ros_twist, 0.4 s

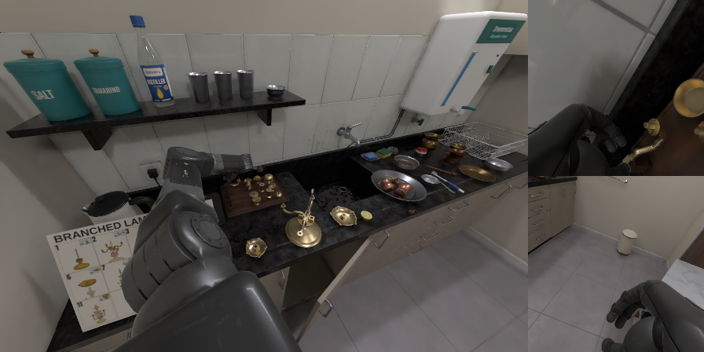R 96 -732 222, 9 32 -94, 96 -27 0, 19, tips 15 30 124, 23 64 125, 7 64 125, -10 40 66, -22 39 59. L 262 788 72, -42 18 -89, -21 -97 -10, 20, tips 15 -29 124, 24 -64 125, 6 -65 125, -10 -40 66, -22 -39 59. Base. Head 57 38. Camera 35 73 668, 43 66 -62, 84 -54 0

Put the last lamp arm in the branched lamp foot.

right_twist: {linear: {x: 0.000, y: 0.000, z: 0.000}, angular: {x: 0.00, y: 0.00, z: 0.00}}
right_gripper: {position: 0.019}
right_thumb: {thumb_x: 0.000, thumb_y: 0.000, thumb_z: 0.000}
right_index: {index_x: 0.000, index_y: 0.000, index_z: 0.000}
right_middle: {middle_x: 0.000, middle_y: 0.000, middle_z: 0.000}
right_ring: {ring_x: 0.000, ring_y: 0.000, ring_z: 0.000}
right_little: {little_x: 0.000, little_y: 0.000, little_z: 0.000}
left_twist: {linear: {x: 0.000, y: 0.000, z: -0.042}, angular: {x: 0.00, y: 0.00, z: 0.00}}
left_gripper: {position: 0.021}
left_thumb: {thumb_x: 0.000, thumb_y: 0.000, thumb_z: 0.000}
left_index: {index_x: 0.000, index_y: 0.000, index_z: 0.000}
left_middle: {middle_x: 0.000, middle_y: 0.000, middle_z: 0.000}
left_ring: {ring_x: 0.000, ring_y: 0.000, ring_z: 0.000}
left_little: {little_x: 0.000, little_y: 0.000, little_z: 0.000}
cmd_vel: {linear: {x: 0.000, y: 0.000}, angular: {z: 0.000}}
head: {pan: 0.00, tilt: 0.00}
